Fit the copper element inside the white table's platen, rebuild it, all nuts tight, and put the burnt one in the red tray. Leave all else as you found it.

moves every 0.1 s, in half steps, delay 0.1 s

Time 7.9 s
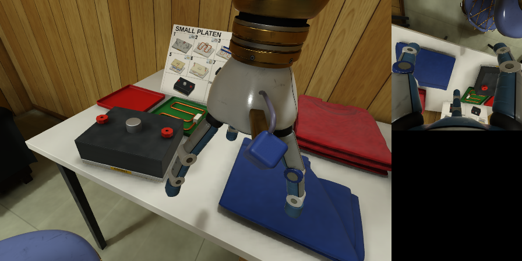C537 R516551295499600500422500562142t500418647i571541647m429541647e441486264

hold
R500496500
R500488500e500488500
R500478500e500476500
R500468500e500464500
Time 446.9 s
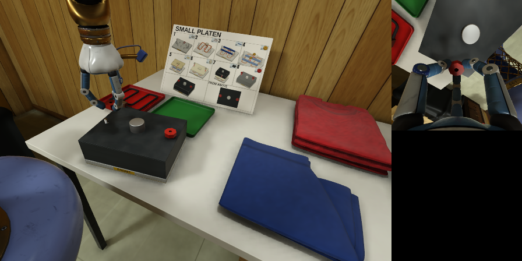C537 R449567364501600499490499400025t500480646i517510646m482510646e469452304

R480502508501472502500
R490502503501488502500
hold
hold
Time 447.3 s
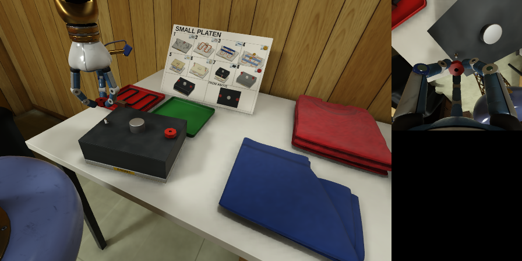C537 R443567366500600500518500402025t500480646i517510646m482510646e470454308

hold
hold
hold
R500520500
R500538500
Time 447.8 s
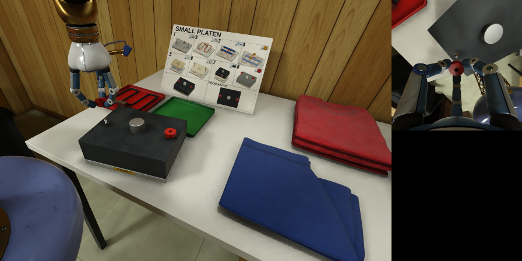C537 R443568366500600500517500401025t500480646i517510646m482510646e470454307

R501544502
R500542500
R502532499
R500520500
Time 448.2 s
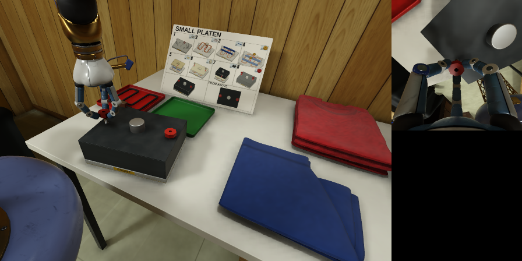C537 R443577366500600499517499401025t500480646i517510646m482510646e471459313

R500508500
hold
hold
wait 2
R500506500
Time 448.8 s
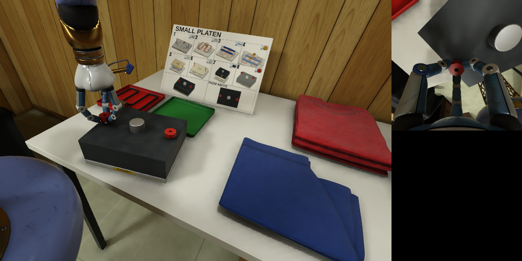C537 R443579366500600500517500401025t500480646i517510646m482510646e471460314

R500512500
Ri486489492m513490493
hold
hold
hold
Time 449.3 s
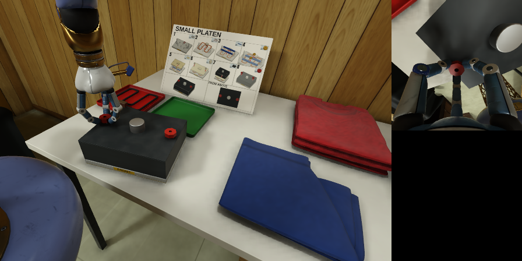C537 R443580366500600500517500401025t500480646i517510646m482510646e471460315

hold
R501502502500516500500t500515493i484487491m515489492
R501502502501532502500i484487490m516488491
R501502502501544502500
R501502502500556500500i483487490
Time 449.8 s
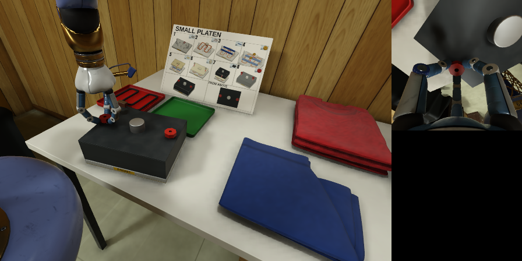C537 R443580366500600500502500400025t500480646i518510646m482511646e470460315

R500502500500582500500
R500502500500606500500
R501502502500616500500
R501502502500618500500
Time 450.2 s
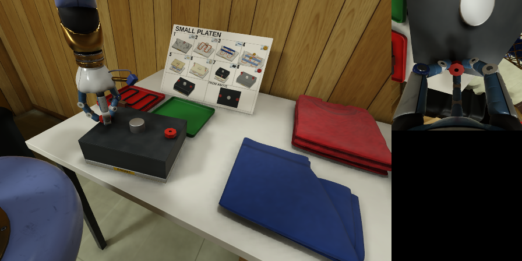C537 R443580366500600500441500419025t500480646i518509646m482511646e465457315

R501500502501618502500
R501502502501618502500
R500502500500618500500
R500502500500618500500i483488490m514487491
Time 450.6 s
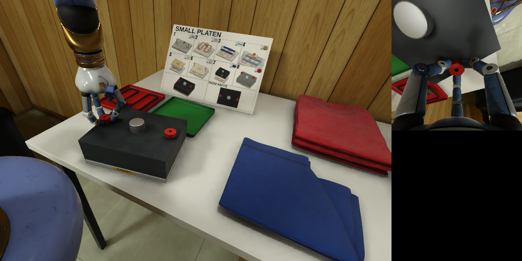C537 R443580366500600500400500493024t500480646i518509646m482511646e456454316

R500502500501618502500
R500502500501618502500
R501502502500618500500
R501500502498618501500
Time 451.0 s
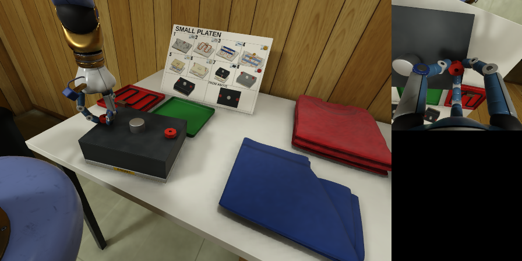C537 R443581366500600500430500571025t500480646i518509646m482510646e449452317

R500500500501618502500
R500502500501618502500
R500502500500616500500
R500502500500616500500
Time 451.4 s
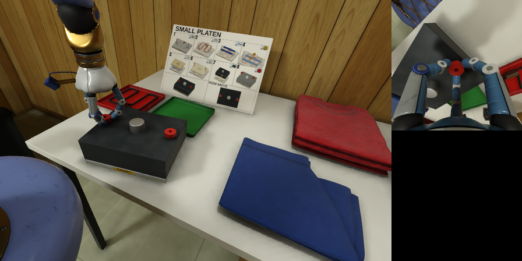C537 R443581366500600500510500599025t500480646i517509646m482510646e441452318

R500502500500616500500
R500502500500616500500
R500502500500616500500
R500502500501616502500
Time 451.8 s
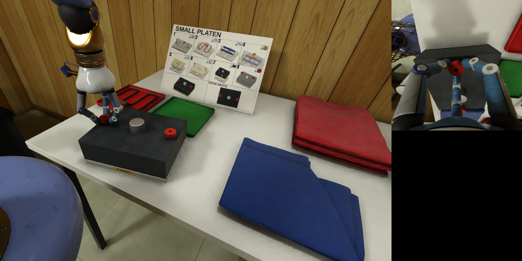C537 R443581366500600500582500557025t500480646i517509646m482510646e434452319

R498502501500616500500
R498502501500616500500
R498502501500616500500
R500502500500616500500t500516492i484488491m515487491
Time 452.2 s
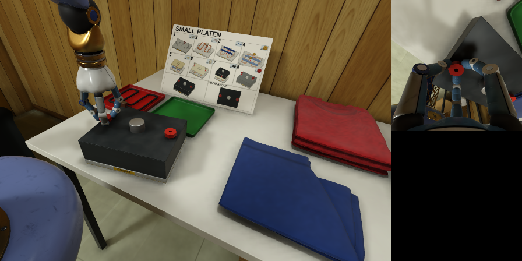C537 R443581366500600500596500474025t500480646i517510646m481510646e427453319

R498502501500616500500
R498502501500616500500
R500502500500616500500e452518507
R498502501500616500500
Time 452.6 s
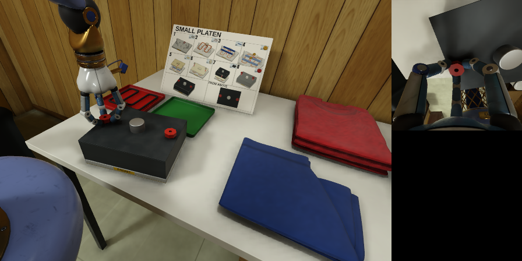C537 R444581366500600500542500409025t500480646i517510646m481510646e419455320

R498502501498616501500
R498502501498610501500
R498502501500568500500
R500502500500524500500
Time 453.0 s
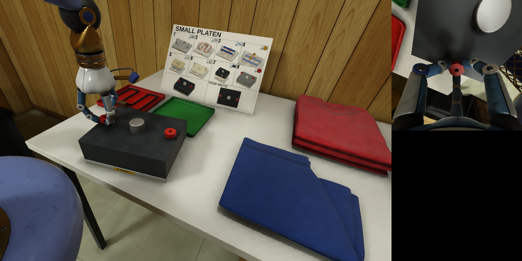C537 R443581366500600500464500407025t500480646i517510646m482510646e409459321

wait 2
Rt500512495i488490493m511490494
Rt500504498i496497498m504496498
Rt500499500i501500500m499500500
Rt500499500i501501500m499501500
Rt500498500i501501500m499501500
Rt500498500i502501500m498501500
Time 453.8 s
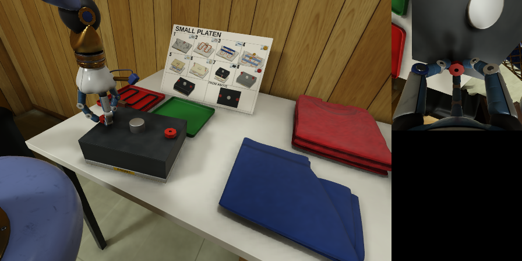C537 R444581366500600500460500409028t500478646i519511646m480511646e408459321

Rt500495500i505502500m495502500
Rt500495500i505503500m495502500
Ri504502500m497502500
hold
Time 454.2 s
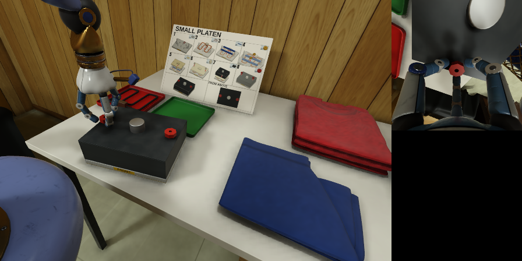C537 R444581366500600500460500408037t500474646i522513646m476513646e408459322

R500500500500492500500
R500498500500452500500
R500496500500410500500
R500496500500388500500
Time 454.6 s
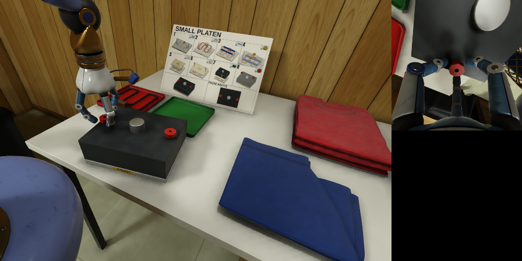C537 R443581366500600500474500403040t500472646i524514646m475514646e410459321

R500496500502384499500
R500496500502384499500
R500496500500384500500
R501498502500384500500
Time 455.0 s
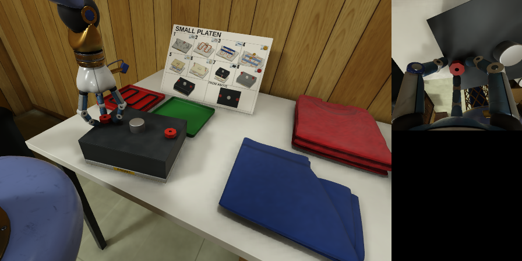C537 R443580366500600500555500417040t500472646i524514646m475514646e418455320

R500500500500384500500
R502500499500384500500
R500498500500384500500
R500500500500386500500
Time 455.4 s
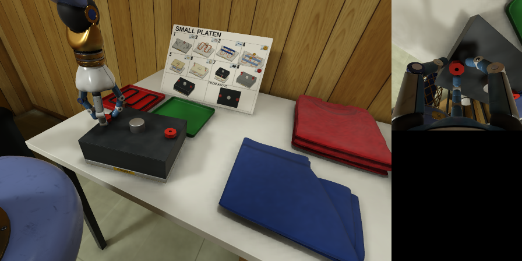C537 R443580366500600500599500489040t500472646i524514646m475514646e426453319

R500500500500386500500
R500500500500384500500
R500498500500384500500
R500498500500384500500
